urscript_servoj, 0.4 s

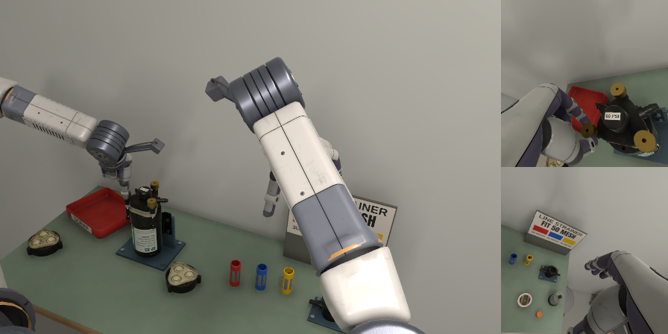R joints 106 53 -70 113 -101 97 -123, 513 -216 474, 0 0 -100, 100 0 0, 96, tips 15 -12 123, 21 106 124, 4 106 125, -13 107 122, -28 104 102. L joints 101 52 -115 112 57 -88 117, 545 303 207, 1 -1 -100, -60 -80 1, 8, tips 16 -31 124, 15 -62 125, 7 -45 63, -10 -43 56, -22 -42 51. Torso joints 760. Camera 13 -544 875, 66 55 -52, 67 -74 6
servoj([1.8454, 0.9292, -1.2255, 1.9716, -1.7577, 1.6952, -2.1508]) # right
rq_move(0) # right
set_thumb([0.015, -0.012, 0.123]) # right
set_index([0.021, 0.106, 0.124]) # right
set_middle([0.004, 0.106, 0.125]) # right
set_ring([-0.013, 0.107, 0.122]) # right
set_little([-0.028, 0.104, 0.102]) # right
servoj([1.7708, 0.9060, -2.0035, 1.9538, 0.9904, -1.5306, 2.0498]) # left
rq_move(234) # left
set_thumb([0.016, -0.031, 0.124]) # left
set_index([0.015, -0.062, 0.125]) # left
set_middle([0.007, -0.045, 0.063]) # left
set_ring([-0.010, -0.043, 0.056]) # left
set_little([-0.022, -0.042, 0.051]) # left
set_torso([0.760])

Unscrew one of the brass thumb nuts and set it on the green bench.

servoj([1.8434, 0.9311, -1.2259, 1.9766, -1.7587, 1.6936, -2.1474]) # right
servoj([1.7036, 0.7545, -1.9235, 1.7523, 1.2155, -1.8010, 2.4561]) # left
rq_move(237) # left
set_thumb([0.015, -0.030, 0.124]) # left
set_little([-0.021, -0.041, 0.051]) # left
set_torso([0.761])
